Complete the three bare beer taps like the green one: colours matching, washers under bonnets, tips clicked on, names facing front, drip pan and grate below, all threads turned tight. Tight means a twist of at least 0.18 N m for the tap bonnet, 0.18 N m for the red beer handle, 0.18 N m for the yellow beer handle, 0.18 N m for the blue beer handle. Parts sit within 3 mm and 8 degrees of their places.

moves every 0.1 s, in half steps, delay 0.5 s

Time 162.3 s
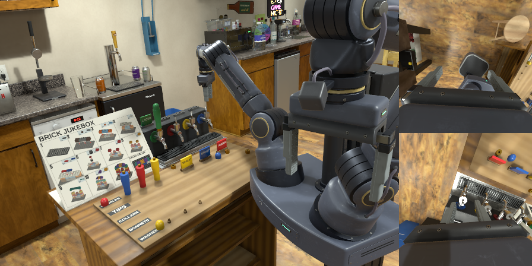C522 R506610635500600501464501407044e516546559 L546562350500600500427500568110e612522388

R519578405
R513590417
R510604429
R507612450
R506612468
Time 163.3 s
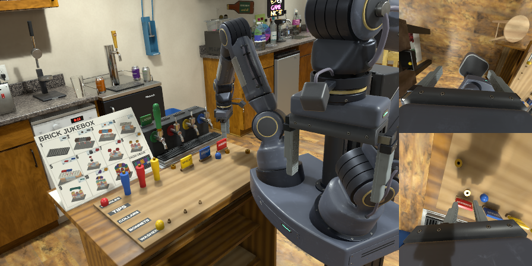C522 R522648589500600500464500407035e527528541 L546562350500600500427500568110e612522388

hold
hold
hold
R500500502
hold
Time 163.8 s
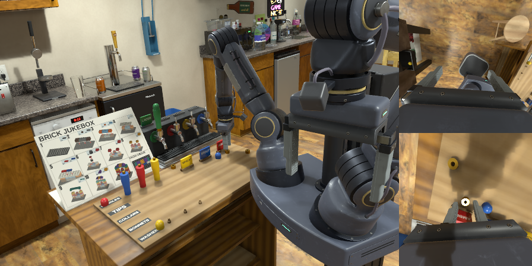C522 R522656588500600500464500407035e522532545 L546562350500600500427500568110e612522388

R500498502
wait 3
R500516500
R500530498
R500532500
R502522500
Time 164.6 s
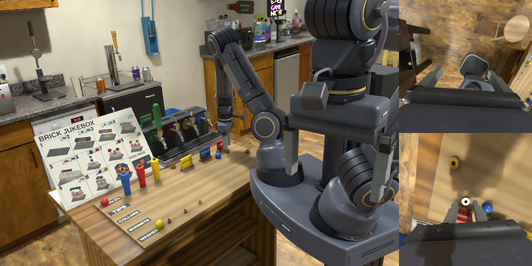C522 R522656589500600500464500407035e522532545 L546562350500600500427500568110e612522388

R502512500500500502500
hold
hold
R500498500500500500477
hold
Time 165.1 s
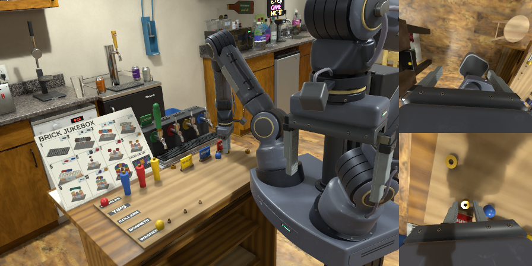C522 R522662589500600500464500407035e519536549 L546562350500600500427500568110e612522388

hold
hold
hold
hold
hold
hold
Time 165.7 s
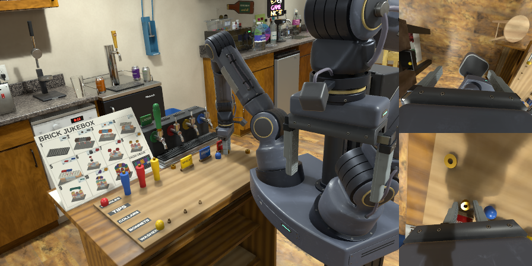C522 R522663589500600500464500407026e519536549 L546562350500600500427500568110e612522388

R502472500500496500500
R500444500500488500500
R494414504500478500500
R487392511500466500500
R475386519500460500500
R464392530498460500500
R446404545498460500500
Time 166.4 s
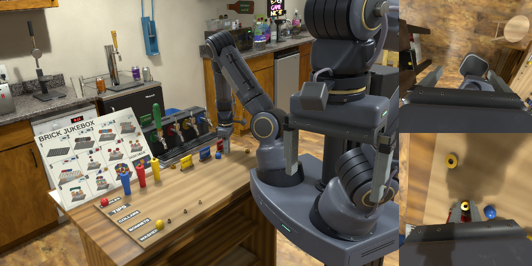C522 R522660589500600500465500406019e520535548 L546562350500600500427500568110e612522388

R429418556500458500500
R420434565500458498500
R416448571500460500500
R414464577500458502500e430548542
R418478579500458502500e435560554
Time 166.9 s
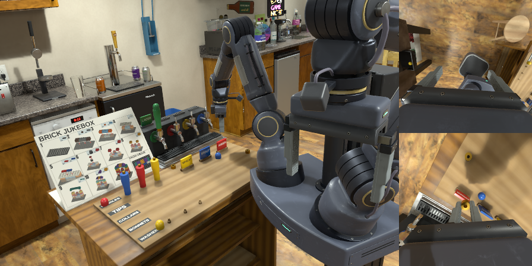C522 R515631594499600500498500400019e536523537 L546562350500600500427500568110e612522388

R434494570500460500500
R447506557502460500500
R466510538502466502500
R483510519500476502500
R496506506500486502500
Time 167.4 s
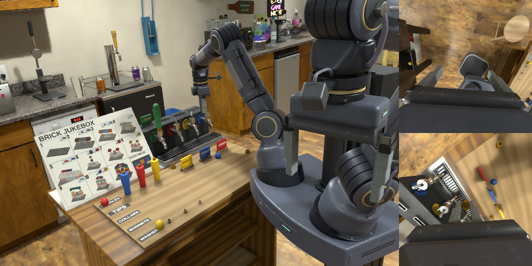C522 R493616613500600499536499407019e519534546 L546562350500600500427500568110e612522388

hold
hold
hold
hold
R502498500
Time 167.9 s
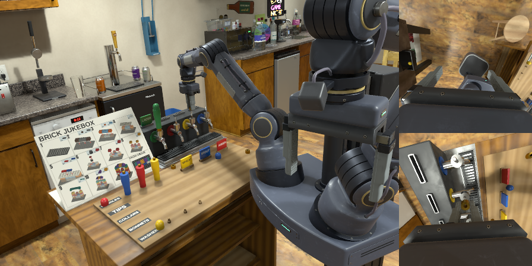C522 R482618624500600499562499422019e513544554 L546562350500600500427500568110e612522388

hold
R502500498
R502502498
R502506498
R502508500
R500508500
R500508500
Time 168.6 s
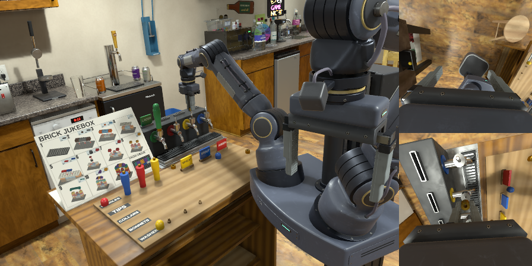C522 R482619624500600500563500422019e513544554 L546562350500600500427500568110e612522388

R502508500498500498500
R502508500498500496500
R500508500498500496500
R500508502498500498500
R500508502498500500500
